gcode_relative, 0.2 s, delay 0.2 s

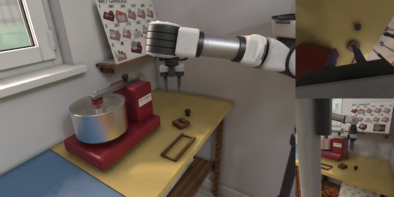R 632 -255 161, 0 0 -100, -99 -16 0, 47. Base. Camera 447 638 498, 31 -87 -38, -95 -30 -8

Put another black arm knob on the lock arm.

G91 G1 X-18.4 Y-16.5 Z-28.9 A-0.3 B0.0 C14.3 S47.5
